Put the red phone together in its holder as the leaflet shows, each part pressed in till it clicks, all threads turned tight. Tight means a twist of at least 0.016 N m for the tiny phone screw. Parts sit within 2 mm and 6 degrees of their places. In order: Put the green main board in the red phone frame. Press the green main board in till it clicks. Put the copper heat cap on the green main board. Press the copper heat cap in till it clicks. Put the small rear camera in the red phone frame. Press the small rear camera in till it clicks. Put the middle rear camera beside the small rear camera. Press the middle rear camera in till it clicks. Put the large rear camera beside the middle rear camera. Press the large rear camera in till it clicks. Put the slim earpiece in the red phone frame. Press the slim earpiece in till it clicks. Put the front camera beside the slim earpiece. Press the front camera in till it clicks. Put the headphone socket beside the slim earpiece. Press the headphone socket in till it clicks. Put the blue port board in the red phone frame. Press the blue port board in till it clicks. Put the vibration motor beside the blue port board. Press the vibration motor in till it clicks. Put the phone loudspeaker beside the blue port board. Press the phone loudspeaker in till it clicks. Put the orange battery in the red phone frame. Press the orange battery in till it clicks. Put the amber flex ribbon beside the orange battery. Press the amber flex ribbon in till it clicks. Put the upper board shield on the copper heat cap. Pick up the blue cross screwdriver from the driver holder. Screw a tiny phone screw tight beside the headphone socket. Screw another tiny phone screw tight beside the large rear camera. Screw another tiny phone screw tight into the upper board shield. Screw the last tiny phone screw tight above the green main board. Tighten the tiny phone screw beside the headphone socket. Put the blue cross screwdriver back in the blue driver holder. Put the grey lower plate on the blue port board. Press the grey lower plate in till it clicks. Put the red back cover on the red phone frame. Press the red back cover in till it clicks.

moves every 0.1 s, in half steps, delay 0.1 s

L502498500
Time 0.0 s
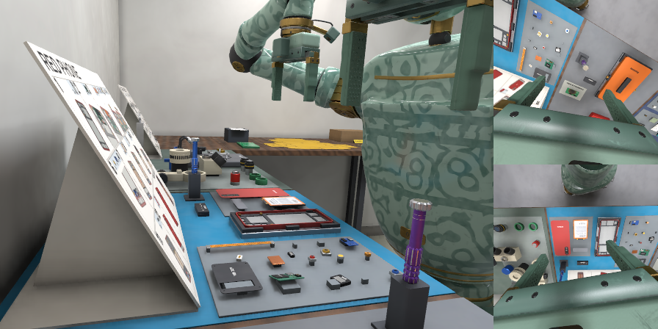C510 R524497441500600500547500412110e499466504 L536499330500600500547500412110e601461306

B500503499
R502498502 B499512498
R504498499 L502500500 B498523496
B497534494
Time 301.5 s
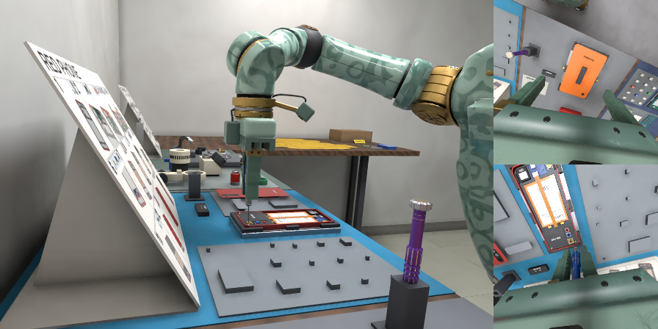C510 R503538393500600500522500402019e532466456 L559498287500600500541500409110e622461257

hold
R500506502502500500481
hold
hold
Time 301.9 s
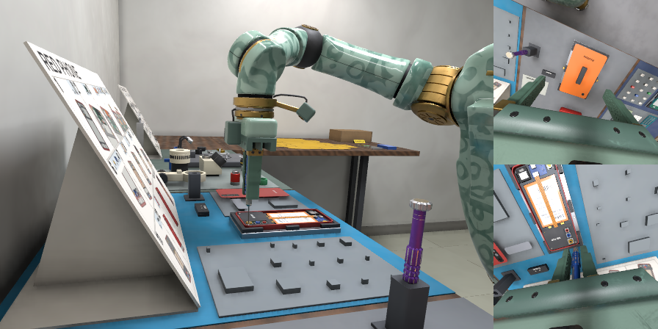C510 R504538393500600500522500402015e532466457 L559498287500600500541500409110e622461257

hold
R500506502500508498500
R500506502500548500500
R500506502500592500500
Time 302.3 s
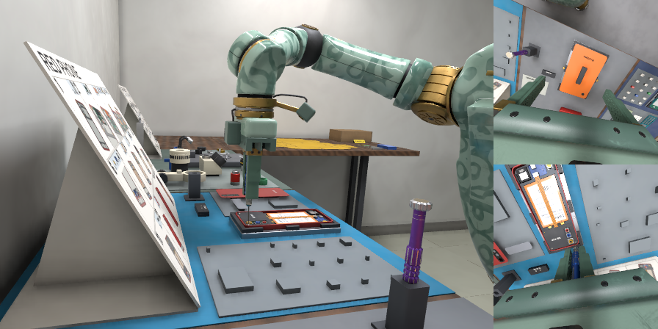C510 R503538393500600500520500402013e532466456 L559498287500600500541500409110e622461257

R500506502500614500500
R500506502500620500500
R500506502502620500500
R498506502502620498500
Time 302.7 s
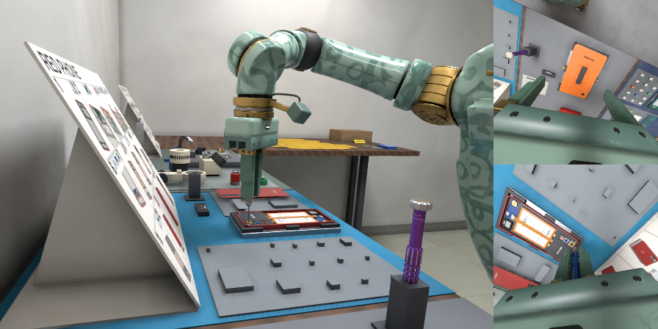C510 R504538393500600500446499416013e531468457 L559498287500600500541500409110e622461257

R498506502500620500500
R501506504500620500500e498506500
R501506504500620500500
R501506504502620500500
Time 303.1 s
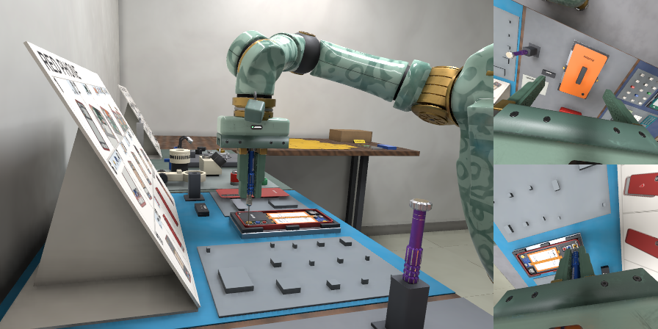C510 R503538393500600499401500488013e531469458 L559498287500600500541500409110e622462257

R501506504502620500500
R501506504502620500500
R501506504502620500500
R501506504502620498500
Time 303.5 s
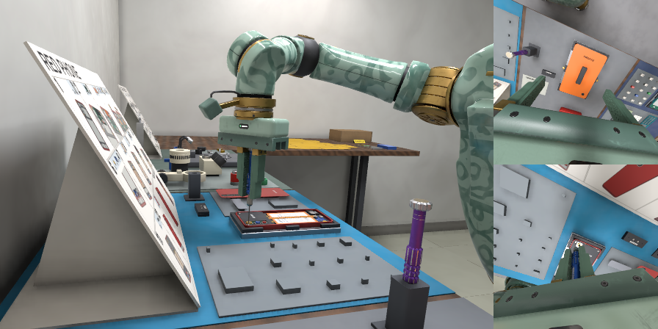C510 R503538393500600499428500569013e531471458 L559498287500600500541500409110e622462257

R501506504502620498500
R501506504502620498500
R501506504502620500500e498508498
R501506504502620500500
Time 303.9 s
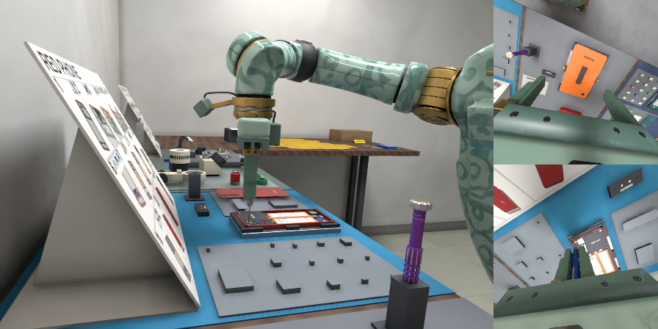C510 R503538393500600499508501600013e530474459 L559498287500600500541500409110e622462257

R502506502502620500500
R502506502502620500500
R500506502502620498500
R501506504500618498500
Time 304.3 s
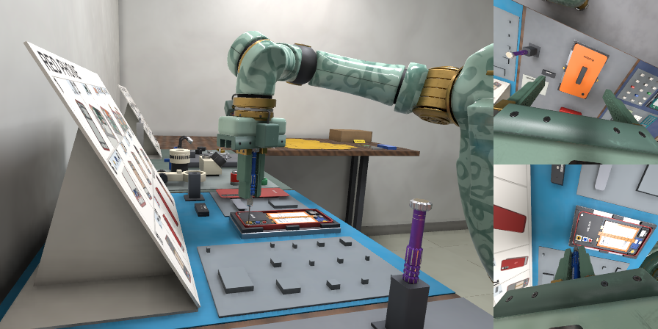C510 R503538393499600500582501557013e530476459 L559499287500600500541500409110e622461257

R501506504500618500500e498512502
R502506502502612500500
R500506502502572498500
hold
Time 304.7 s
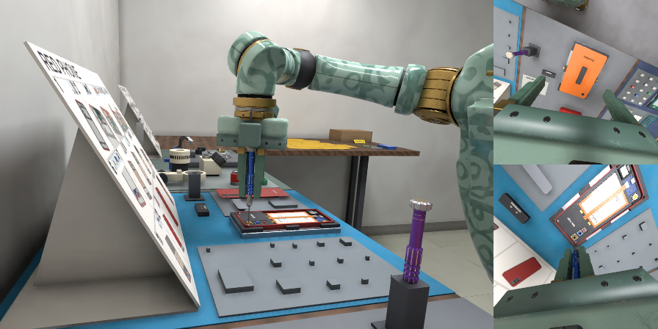C510 R503538393499600500597501475013e530478460 L559498287500600500541500409110e622462257

R500506502500506500500
hold
hold
R500506502500500500510
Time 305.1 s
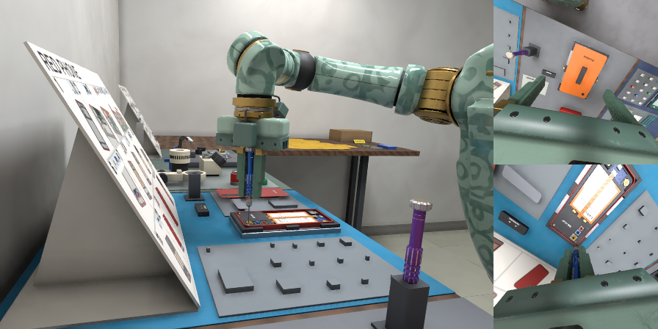C510 R503538393500600500593500464013e529479460 L559498287500600500541500409110e622461257

R500506502500500500506
hold
hold
R500506502502492500500
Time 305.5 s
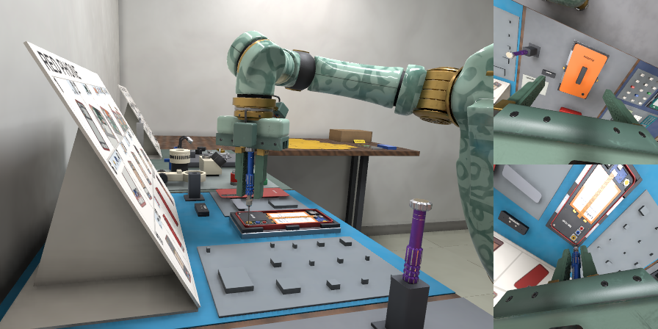C510 R503538393500600500593500464019e529479460 L559498287500600500541500409110e622462257

R500506502502452500500
R502506502500408500500
R502506502500386500500
R500506502500380500500
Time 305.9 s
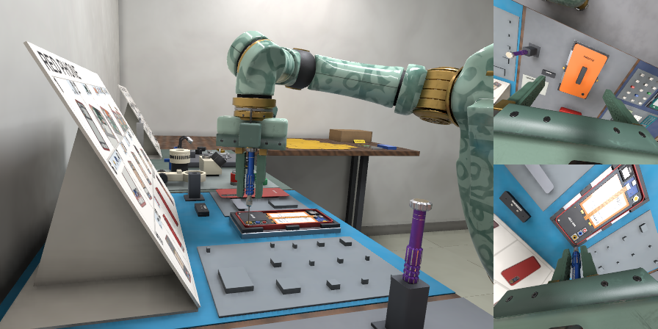C510 R503538393500600500600500498019e530478460 L559498287500600500541500409110e622462257

R500506502500380500500e501484494
R500506502500380500500
R500506502500380500500
R500506502502380500500
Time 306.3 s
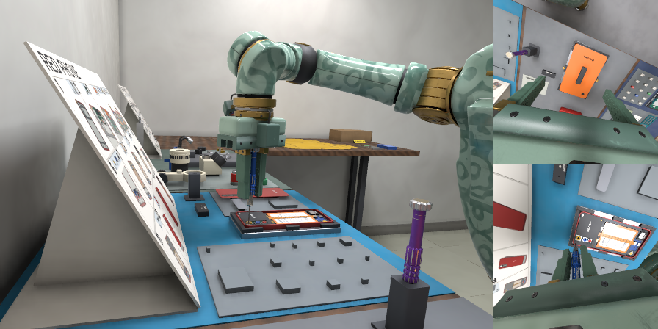C510 R503538393499600499565501576019e530475459 L559498287500600500541500409110e622461257

R500506502502380500500
R500506502500382500500
R500506502500382500500
R500506502500380500500
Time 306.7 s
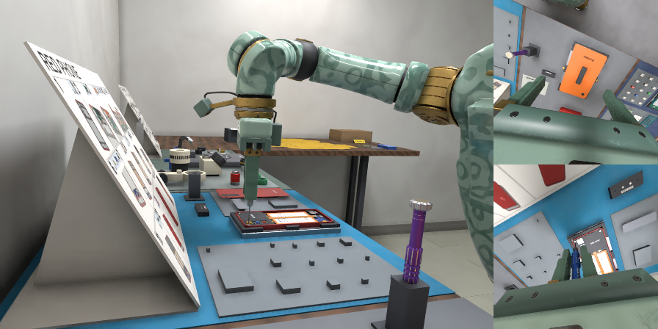C510 R503538393500600500483500598019e530473459 L559499287500600500541500409110e622461257

R500506500500380498500
R500506502500380498500e501488494
R500506502500380500500
R502506502500380500500
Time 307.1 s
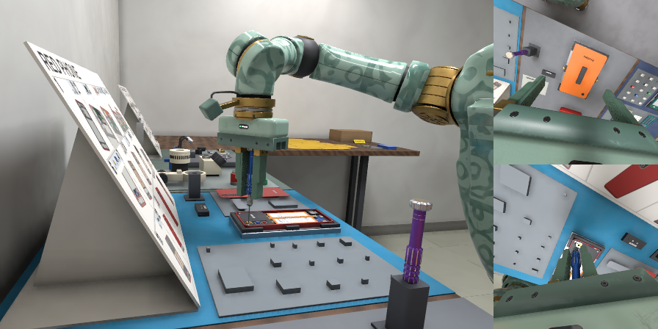C510 R503538393500600500413500549019e531471458 L559498287500600500541500409110e622461257

R500506502500380500500
R500506502500382500500
R500506500500382500500
R502506500500380500500
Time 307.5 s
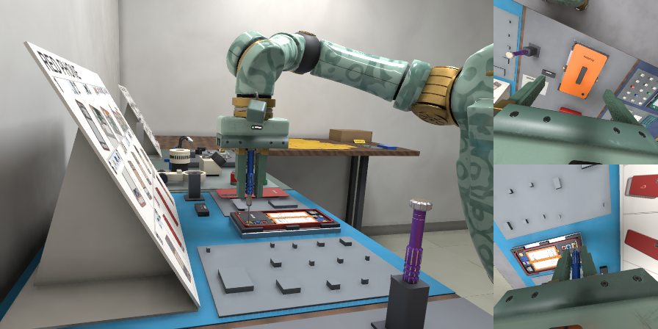C510 R503538393500600500407500464019e531469458 L559498287500600500541500409110e622461257

R500506502500380500500
R500506502500380500500e501490496
R500506502500380500500
R502506502502388500500
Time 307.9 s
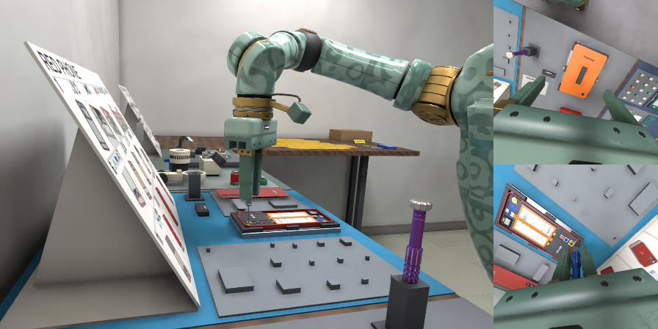C510 R503538393500600499469499405019e532467457 L559498287500600500541500409110e622462257

R502506502502430500500
R500506502500474498500
hold
hold
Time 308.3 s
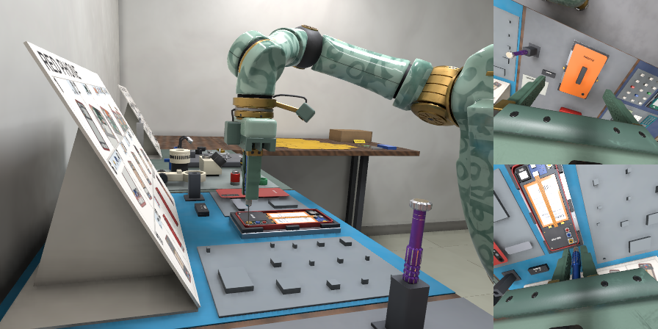C510 R503538393500600500522500402019e532466457 L559498287500600500541500409110e622462257

R502506502502500500481
hold
hold
R500506502
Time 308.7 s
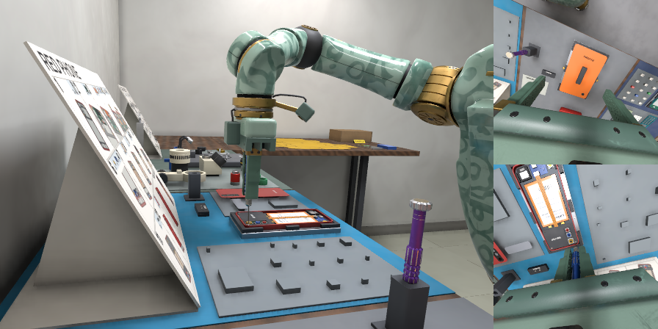C510 R503538393500600500522500403014e532466457 L559498287500600500541500409110e622462257

R500506502500508500500
R500506502500550500500
R500506502502594500500
R498506502502614500500
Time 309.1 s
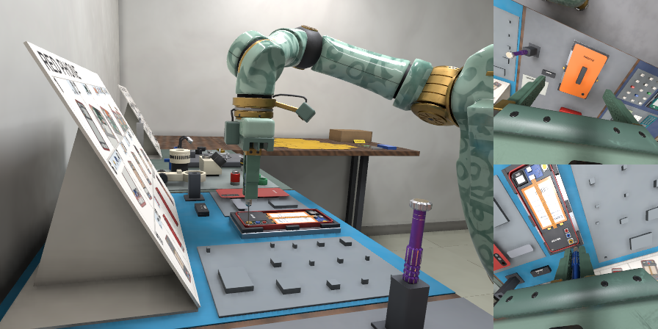C510 R503538393500600499507499400014e532467457 L559498287500600500541500409110e622462257

R498506502500618500500
R499508504500620500500
R499508504502620500500e498506500
R499508504502620500500e500502502
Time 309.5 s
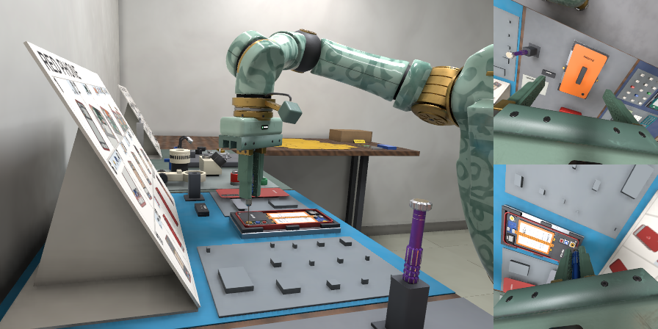C510 R503538393500600499429500429014e531469457 L559498287500600500541500409110e622462257

R501506504502620502500
R501506504502620502500
R501508504502620500500
R501506504502620500500
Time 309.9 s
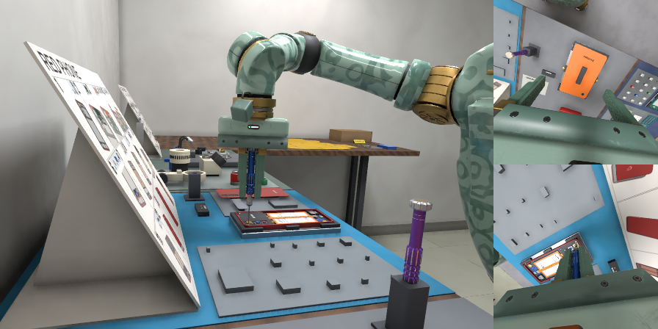C510 R503538393500600499400500510014e531469458 L559498287500600500541500409110e622461257

R501506504502620500500
R501506504502620498500
R501506504502620498500
R501506504502620498500
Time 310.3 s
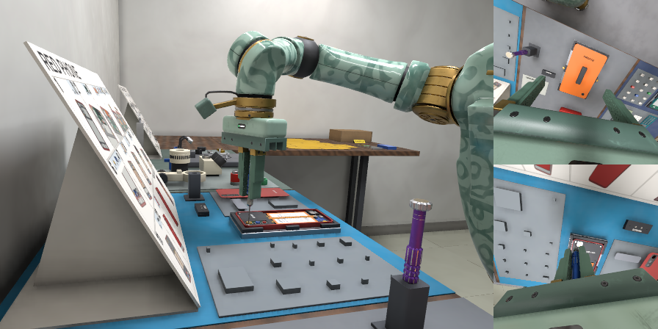C510 R503538393500600499445501583014e531472459 L559499287500600500541500409110e622461257

R501506504502620500500e498506498
R501506504504620499500
R500506502504620497500
R501506504502620498500
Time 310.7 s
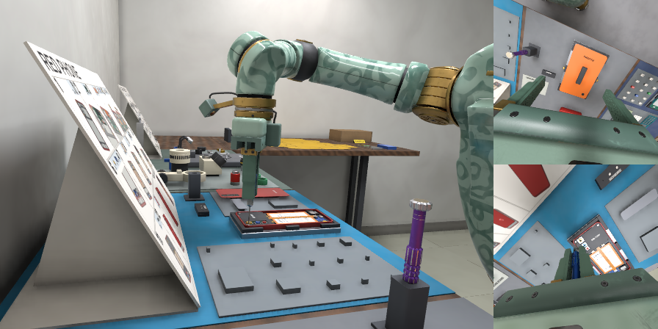C510 R503538393499600499529501596014e530474459 L559499287500600500541500409110e622462257

R503506504502620500500
R500506502502620500500
R500506502502620500500
R500506502500620500500e498512500
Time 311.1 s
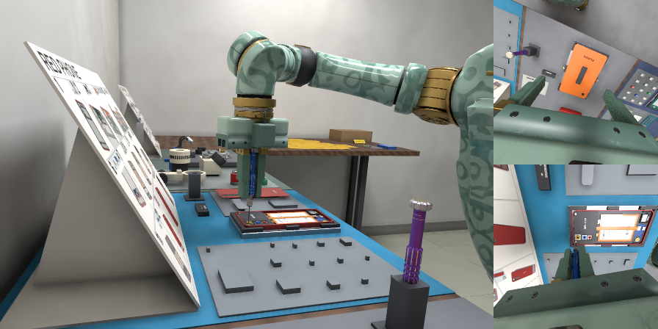C510 R503538393500600500593500538014e530477459 L559498287500600500541500409110e622461257

R500506502500612500500
R500506502500570498500
R500506502500526498500
hold
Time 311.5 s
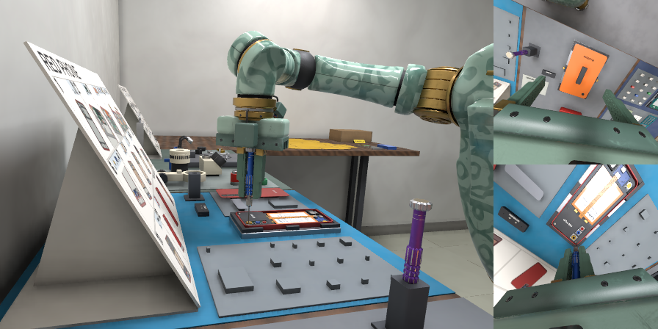C510 R503538393500600500594500466014e530479460 L559498287500600500541500409110e622461257

hold
R500506502502500500510
R500506502502500500506
hold
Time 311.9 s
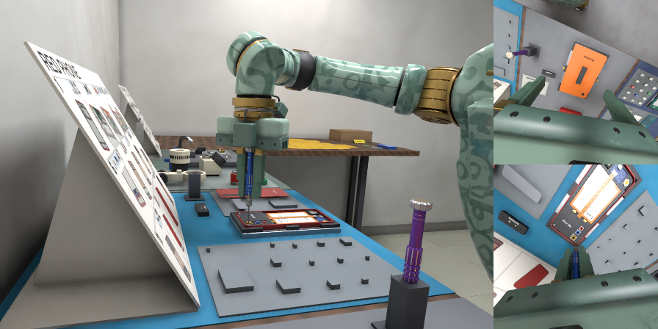C510 R503538393500600500593500464022e529479459 L559498287500600500541500409110e622461257

hold
R500506502500492500500
R502506502500452500500
R502506502500408500500
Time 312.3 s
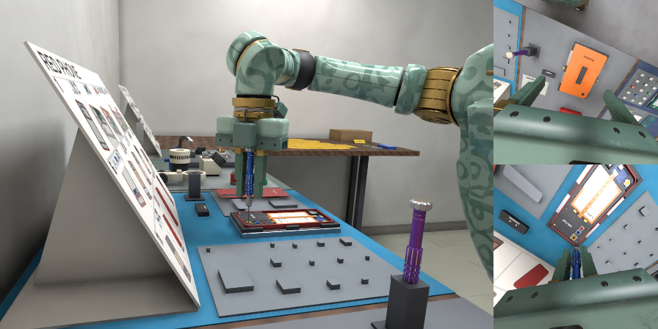C510 R503538393500600500594500466020e529479459 L559498287500600500541500409110e622461257

R502506502500386500500
R500506502500380500500
R500506502500380500500e501484496
R500506502500380500500
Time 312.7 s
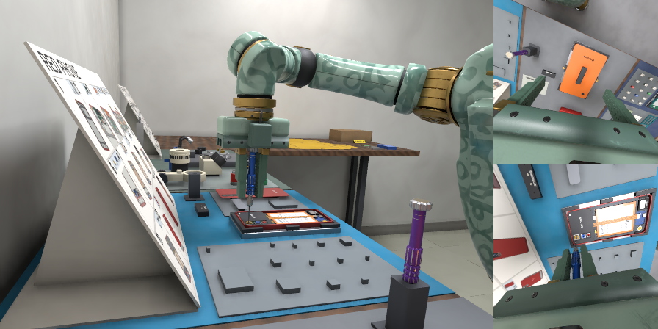C510 R503538393500600500591501541020e530477459 L559498287500600500541500409110e622461257

R502506502500380500500
R502506502502380500500
R500506502502380500500
R500506502500380500500
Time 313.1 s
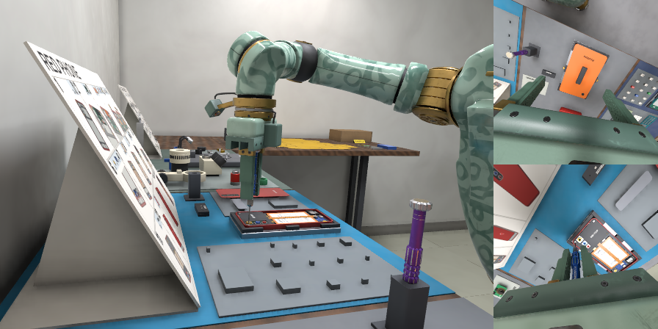C510 R503538393500600500526500597020e530474459 L559498287500600500541500409110e622462257

R500506502500382500500
R500506502500382498500
R500506502500380498500e501490496
R498506502500380500500
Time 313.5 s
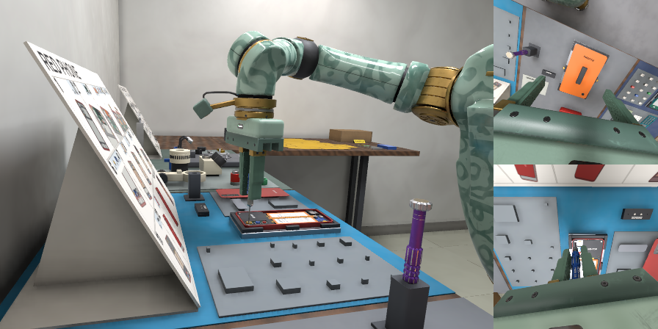C510 R503538393500600500442500582020e530472458 L559498287500600500541500409110e622462257

R500506502500380500500
R500506502500380500500
R500506500500380500500
R502506500500382500500
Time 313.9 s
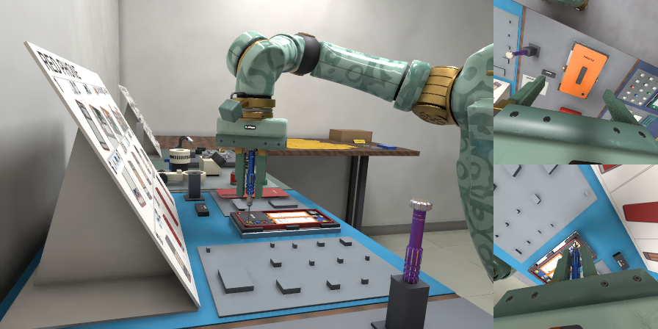C510 R503538393500600500400500507020e531470458 L559499287500600500541500409110e622461257

R502506502500382500500
R500506502500380498500e501490496
R500506502500380498500
R500506502500380500500
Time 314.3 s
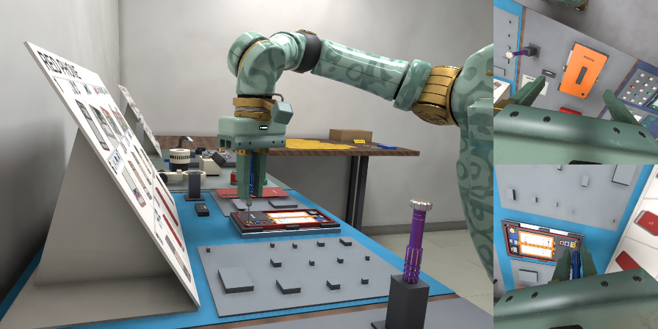C510 R503538393500600500432500427020e531468457 L559498287500600500541500409110e622462257

R502506502500380500500
R502506502500390500500
R500506502500430500500
R500506502502474500500
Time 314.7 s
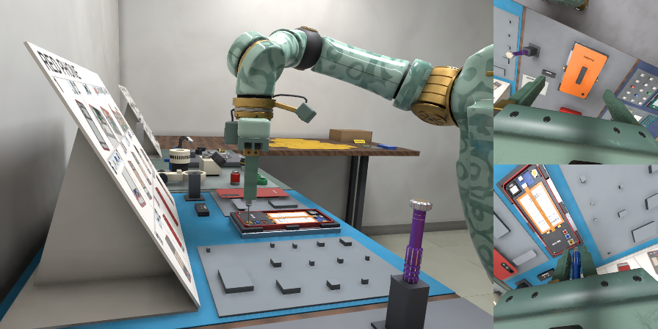C510 R503538393500600499511499401020e532467457 L559498287500600500541500409110e622462257

hold
hold
hold
R500506502500500500481
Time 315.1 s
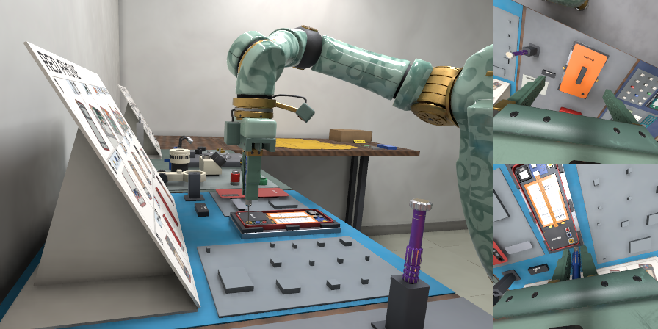C510 R503538393500600500522500402020e532467457 L559498287500600500541500409110e622462257

hold
hold
hold
R500508502500526498500
R500508502500574498500
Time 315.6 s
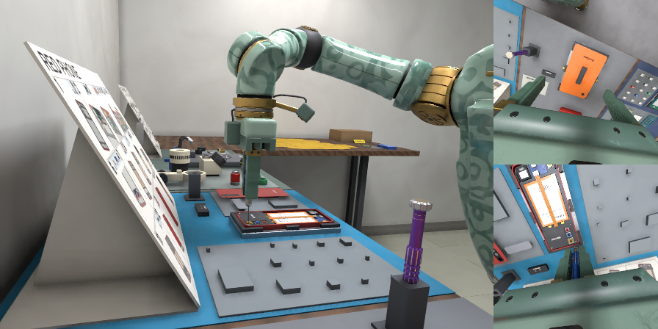C510 R503538393500600500522500402014e532467457 L559498287500600500541500409110e622462257

R500508502502606500500
R500510502502618500500e498506500
R501510504500620500500e498508502
R499512504500620500500e498508502
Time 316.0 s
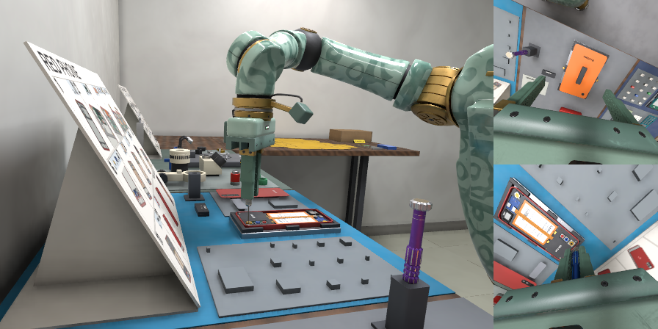C510 R503538393500600500456500410014e531468457 L559498287500600500541500409110e622462257

R499512504502620500500
R499512504502620500500
R499512504502620500500
R501512504502620500500
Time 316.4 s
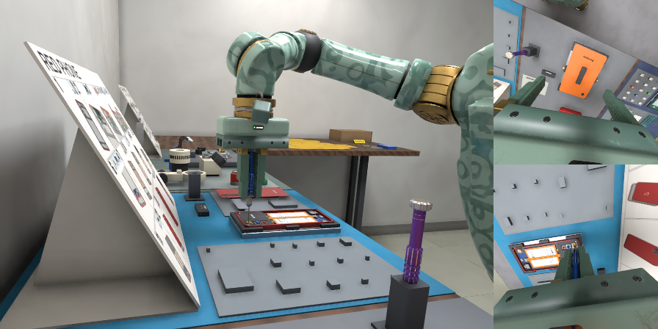C510 R503538393500600499403500477014e531469458 L559499286500600500541500409110e622461257

R501512504502620500500
R501512504502620500500
R501512504502620500500
R501512504502620500500
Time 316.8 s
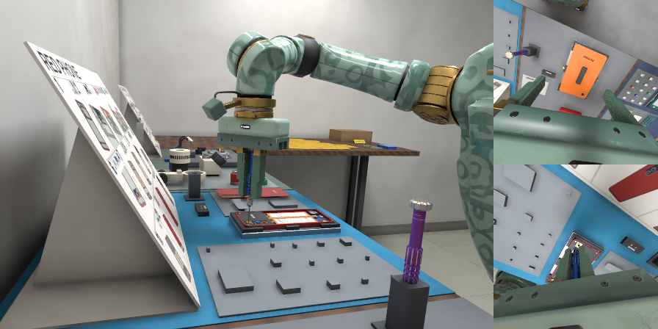C510 R503538393500600499421500561014e531471458 L559498287500600500541500409110e622461257

R501512504502620498500e498506498
R501512504502620498500e498506498
R501512504502620498500e496516501
R501512504502622500500e496518501
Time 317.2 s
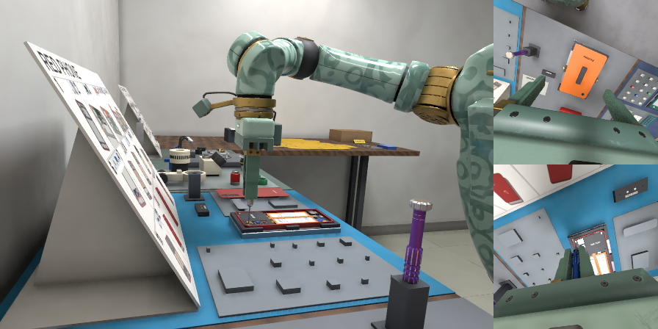C510 R503538393500600499496501600014e531472459 L559498287500600500541500409110e622462257

R501512504502622498500
R501512504502620498500
R501512504502620498500
R501512504502622498500
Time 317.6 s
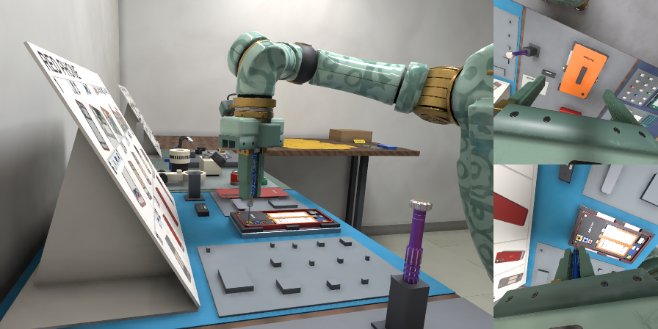C510 R503538393499600499575501566014e530475459 L559498287500600500541500409110e622461257

R501512504502622498500
R500512502502622498500
R500512502502594498500e498510498
R501512504502548498500
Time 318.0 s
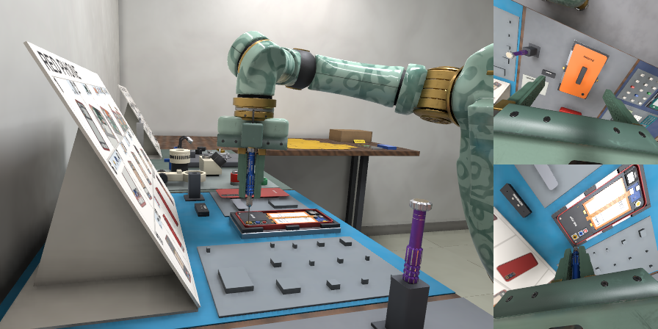C510 R503538393499600499599501484014e530479460 L559498287500600500541500409110e622461257

hold
hold
R501498504
R497486507502498500500
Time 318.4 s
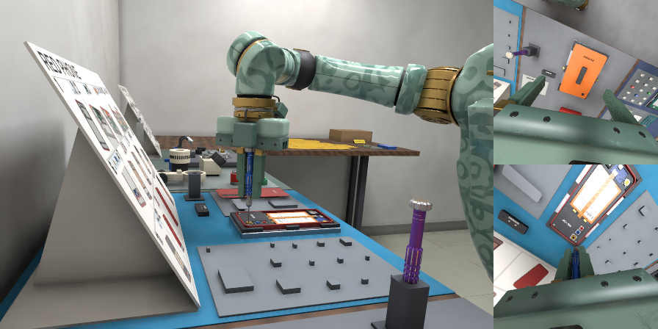C510 R503538393500600499594500465014e530479460 L559498287500600500541500409110e622461257

R483482525502480500500
R466484545500460500500
R447490567500440500500
R435496578500424500500
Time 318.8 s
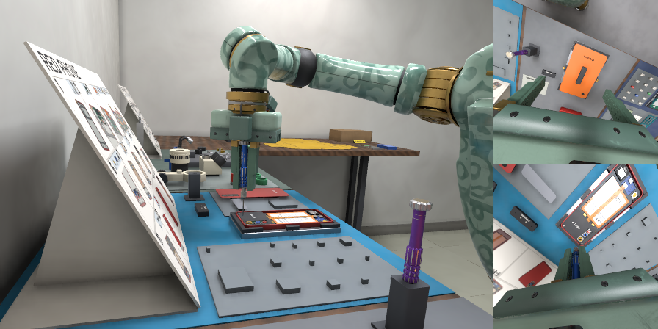C510 R499536398500600500598500479014e531477462 L559498287500600500541500409110e622461257

R432502585500418500500
R434506585500420502500
R442510573500430502500
R456512557500446502500
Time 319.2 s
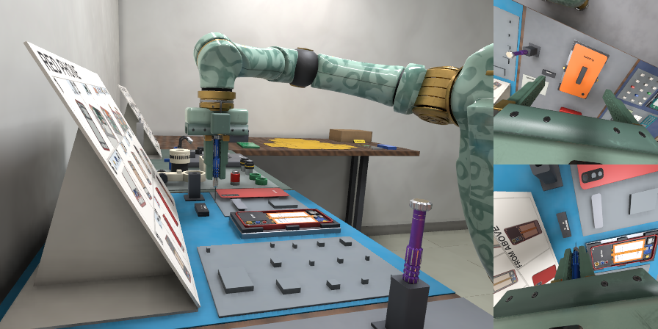C510 R485536416501600500593499536014e534476468 L559498287500600500541500409110e622461257

R476508532500470502500
hold
R500500500500498500500
hold
